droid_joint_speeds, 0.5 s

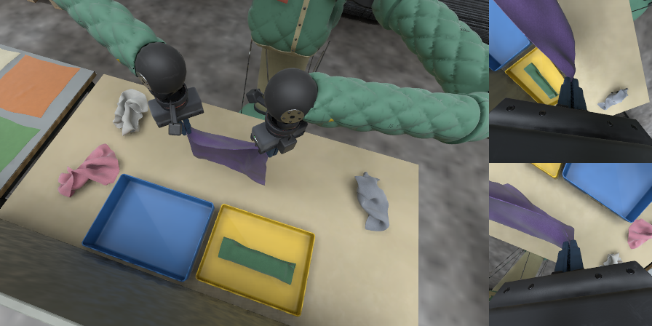R joints 106 44 -100 110 101 -86 -157, 727 -151 323, 0 1 -100, 67 -74 0, 2. L joints 93 38 -81 109 95 -99 -63, 722 88 342, 0 0 -100, -71 70 0, 2. Torso joints 718. Base. Camera 988 83 847, -39 -9 -92, -31 95 4

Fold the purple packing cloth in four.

[0.01, 0.03, 0.01, 0.00, 0.01, -0.04, 0.00, 1.00, 0.01, -0.05, 0.01, -0.04, 0.02, -0.02, -0.02, 1.00, 0.000, 0.000, 0.000, 0.000]
